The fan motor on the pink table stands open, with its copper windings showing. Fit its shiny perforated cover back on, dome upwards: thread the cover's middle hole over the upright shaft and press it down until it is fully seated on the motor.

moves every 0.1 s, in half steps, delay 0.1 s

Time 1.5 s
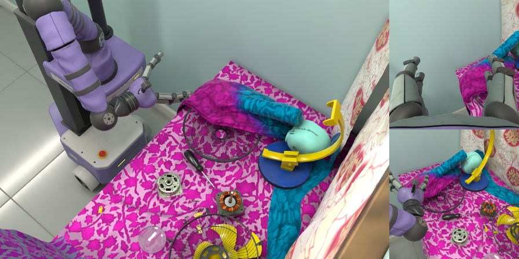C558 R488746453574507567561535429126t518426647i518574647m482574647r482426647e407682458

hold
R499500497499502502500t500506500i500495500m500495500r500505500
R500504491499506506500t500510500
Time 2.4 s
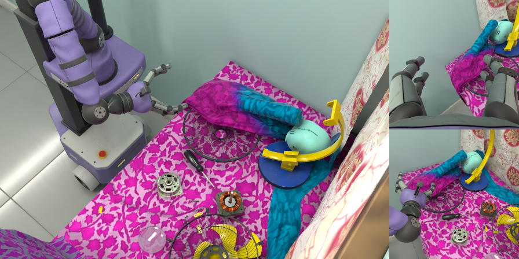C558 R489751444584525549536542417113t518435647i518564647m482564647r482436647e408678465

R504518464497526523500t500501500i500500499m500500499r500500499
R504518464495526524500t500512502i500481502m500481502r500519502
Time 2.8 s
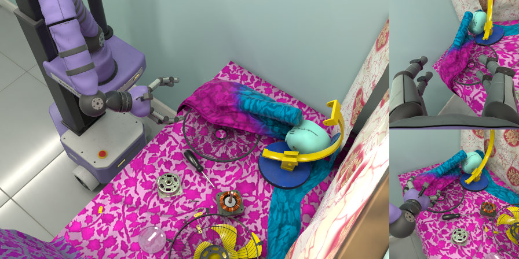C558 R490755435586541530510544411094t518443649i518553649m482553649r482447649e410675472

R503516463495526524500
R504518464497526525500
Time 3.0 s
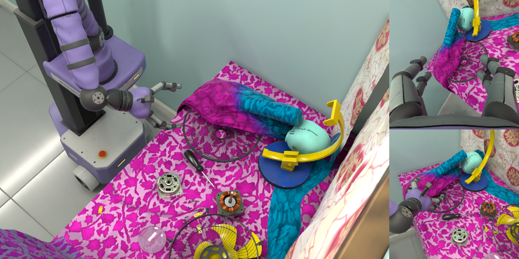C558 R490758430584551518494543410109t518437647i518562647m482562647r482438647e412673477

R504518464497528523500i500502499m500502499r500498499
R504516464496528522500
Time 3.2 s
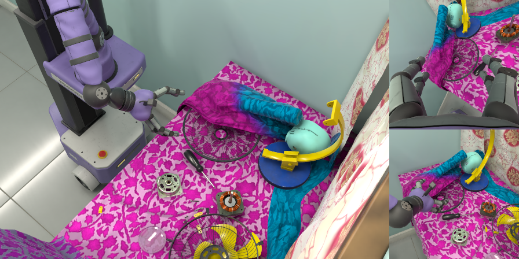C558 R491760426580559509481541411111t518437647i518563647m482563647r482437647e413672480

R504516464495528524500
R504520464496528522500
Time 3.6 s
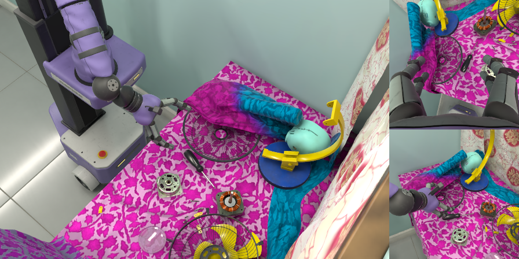C558 R491765417569571491456533416111t518436647i518564647m482564647r482436647e416671482

R501524467491532518500
R500526469490532515500
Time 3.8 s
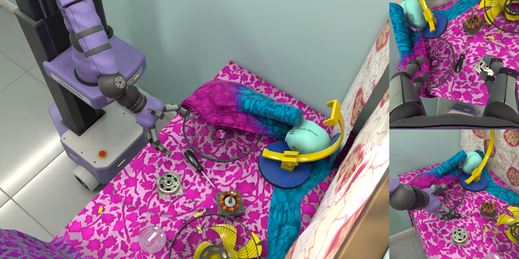C558 R491768413563576481444527421111t518436647i518564647m482564647r482436647e417671483

R500528469489532513500
R499530470488532510500
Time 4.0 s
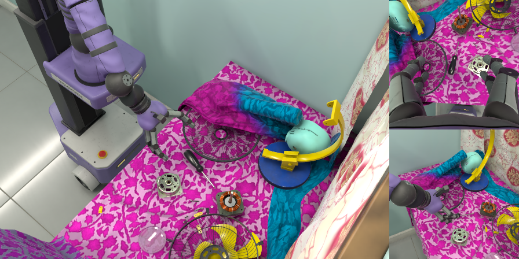C558 R491771409556577471434521428111t518436647i518564647m482564647r482436647e419671482

R498532472488532510500
R495532473488532507500
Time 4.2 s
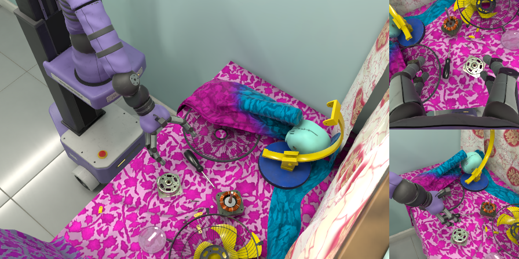C558 R490775406549578461425515436111t518436647i518564647m482564647r482436647e422672481

R497532474486532506500
R495534475485532504500
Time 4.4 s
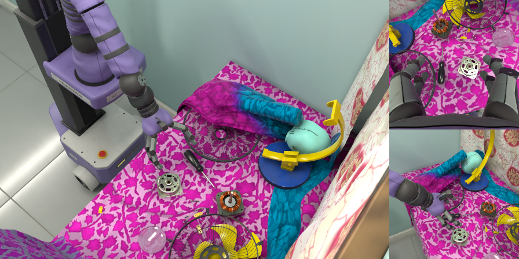C558 R490778402542577451417511445111t518436647i518564647m482564647r482436647e425673480

R497536479485530504500
R490536475486530502500
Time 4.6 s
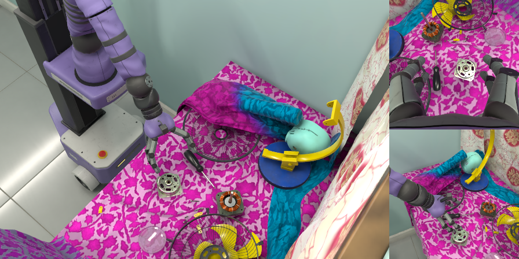C558 R490781400537575445413508452111t518436647i518564647m482564647r482436647e426674478

R495534479484530501500
R495534479484530501500
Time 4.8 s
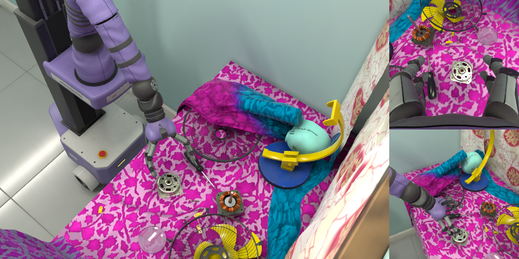C558 R488786397528571435407504465111t518436647i518564647m482564647r482436647e431677472

R495532482484528501500
R495528484486524502500
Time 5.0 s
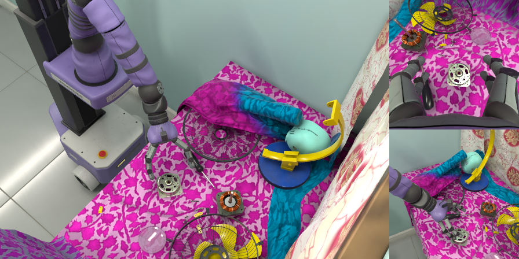C558 R487790395520567428403502475111t518436647i518564647m482564647r482436647e435680468

R495520488490518502500
R497512492495512502500
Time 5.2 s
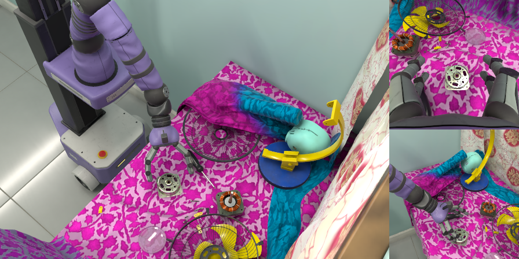C558 R487792393516564425402501480111t518436647i518564647m482564647r482436647e437681466

R500506496497506501500
hold
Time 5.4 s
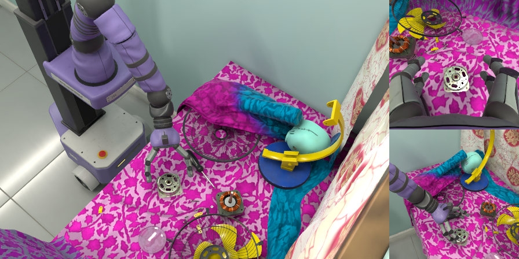C558 R487793393512563424401500484111t518436647i518564647m482564647r482436647e440683464

hold
hold
hold
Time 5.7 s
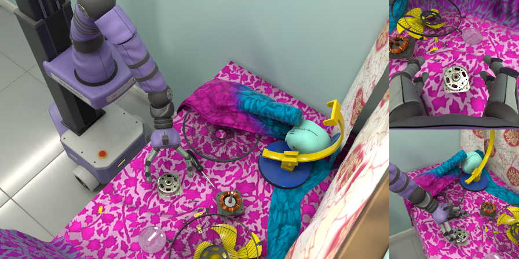C558 R487793393512563423401500485111t518436647i518564647m482564647r482436647e440683464

R496508498t500504500i500496500m500496500r500504500
R496518496t500510500i500491500m500491500r500509500
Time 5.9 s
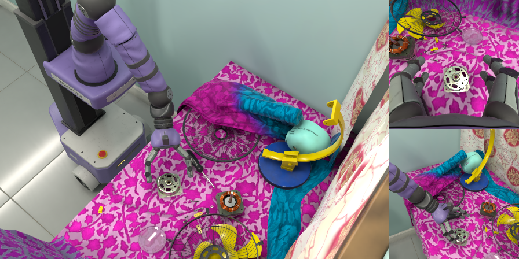C558 R486793392512563423401500484110t518437647i518563647m482563647r482437647e440684464

R496532494t500512500i500488500m500488500r500512500
R498540495i500488500m500488500r500512500
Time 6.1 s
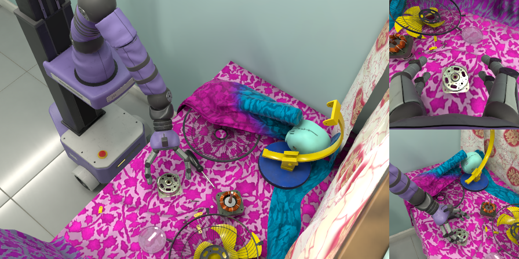C558 R486797392512563424401500484095t518445647i518556647m482556647r482444647e441686461

R497540496t500505500i500488500m500488500r500512500
R498536499t500503500i500488500m500488500r500512500
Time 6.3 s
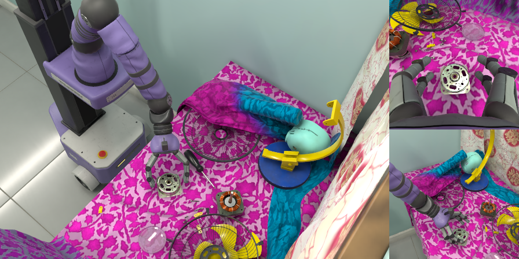C558 R486801391512563424401500484085t518449647i518550647m482549647r482451647e443689458

R500526500t500505500i500489500m500489500r500511500
R500516500t500507500i500495500m500495500r500505500
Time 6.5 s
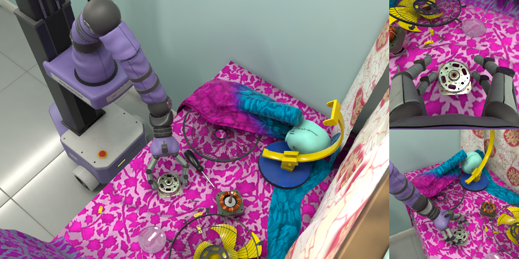C558 R486805391512563424401500485076t518451647i518543647m482544647r482456647e444691455

R500508500t500508500i500496500m500501500r500499500
Rt500509500m500501500r500499500
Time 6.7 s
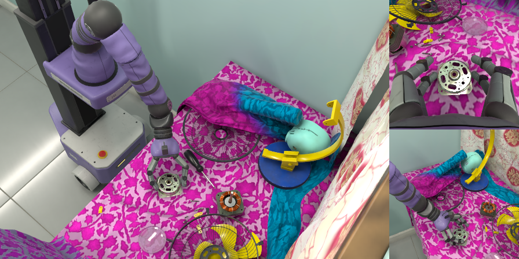C558 R486806391512563424401500485069t518456647i518540647m482544647r482456647e444691455

Rt500508499i500482497m500481498r500519498
Rt500524495i500458487m500455488r500545488
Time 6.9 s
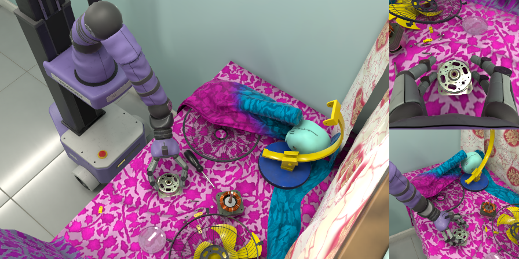C558 R486806391512563424401500485060t518461647i518537646m482544646r482456647e444692455

Rt500539486i500442469m500436470r500564470
Rt500496501i500514503m500496500r500504500
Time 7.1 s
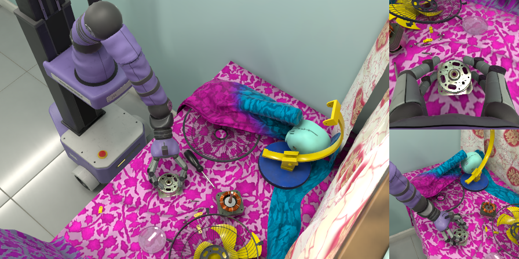C558 R486806391512563424401500484008t518480642i518504636m482542646r482458646e444692455

Rm500495500r500504500
R500490500i500541514r500505500
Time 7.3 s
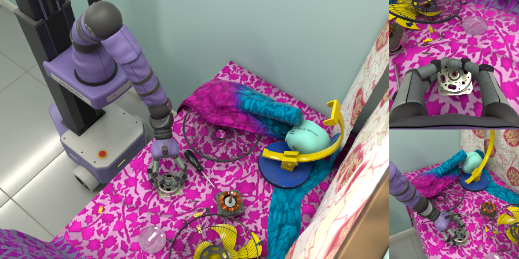C558 R486806391512563424401500484012t518479643i518507639m482543647r482457647e444692455

R500474500t500490501m500493500r500507500
R510450507498496499500m500492500r500508500
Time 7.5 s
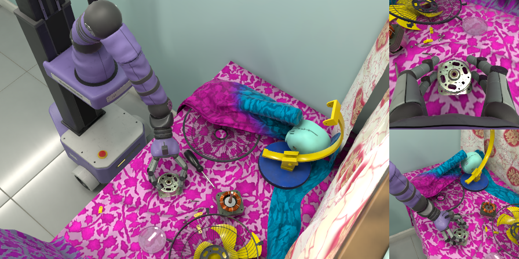C558 R486804391512563424401500484055t518463647i518535647m482543647r482456647e444691455

R529430519500486500500m500491500r500509500
R546418525500476500500m500490499r500510499
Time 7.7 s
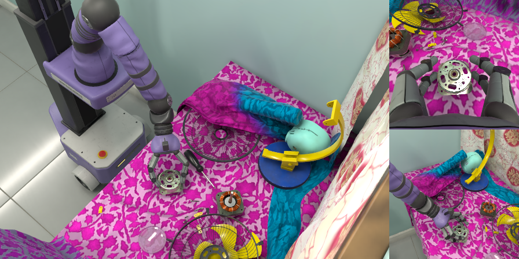C558 R489796393516563424402500480060t518461647i518538647m482543647r482457647e441685462

R555418529500472500500m500489499r500511499
R556426530500472500500m500488499r500512499
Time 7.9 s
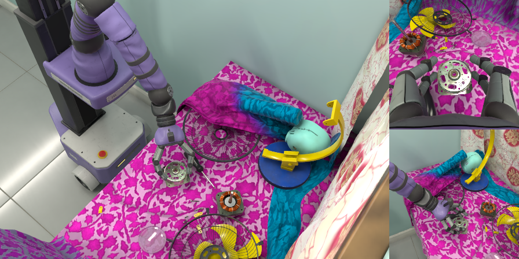C558 R495787396524563426405500469061t518461646i518538647m482543647r482457647e438680469

R551436528500474500500m500487499r500513499
R539452521500480500500m500486499r500514499
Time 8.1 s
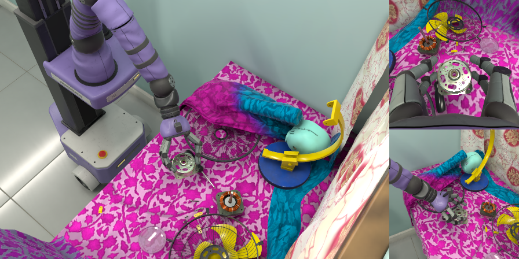C558 R501780399531563429408500460061t518461646i518538647m482543647r482457647e436677474

R527468513500486500500m500485498
R516480508500492500500r500515498
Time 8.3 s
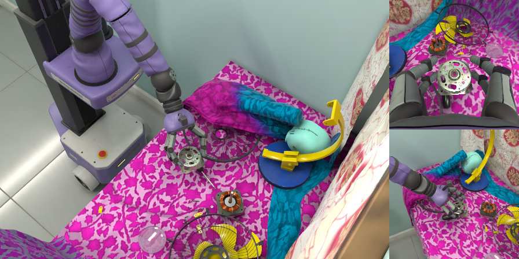C558 R504776401535563431411500455061t518461646i518538647m482543647r482457647e435676477

Rm500484498r500516498
Rm500483498r500517498
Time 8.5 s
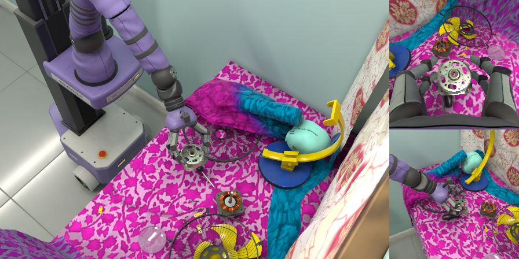C558 R505775402536563431411500454061t518461646i518538647m482543647r482457647e435676477

Rm500482498r500518498
hold
Rm500481497r500519497
Rm500480497r500520497
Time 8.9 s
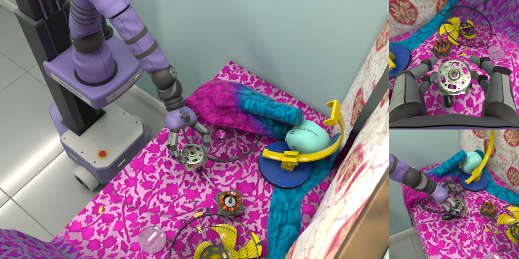C558 R505775402536563431411500454061t518461646i518538647m482543647r482457647e435676477

Rm500479497r500521497
Rr500522497
R508500493498502499500m500478497
R520500483498508499500m500477496r500523496
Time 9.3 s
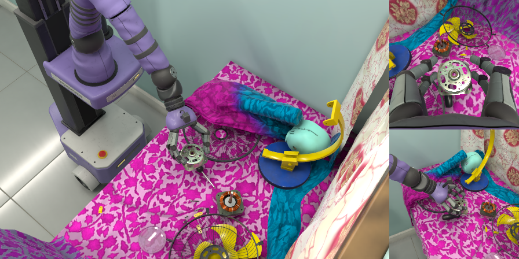C558 R505775401536563431411500454061t518461646i518538647m482543647r482457647e435676477

R539498466496514498500m500476496r500524496
R561496445493522496500
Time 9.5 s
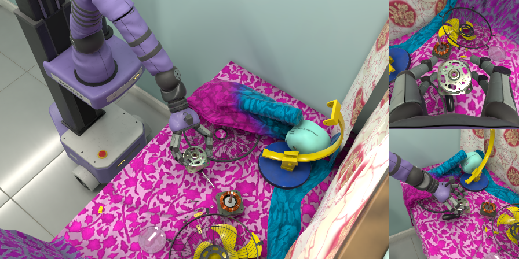C558 R510775397532562428409500459061t518461646i518538647m482543647r482457647e439678475

R573498434490528497500m500475496r500525496
R579498430490528497500m500474495r500526495
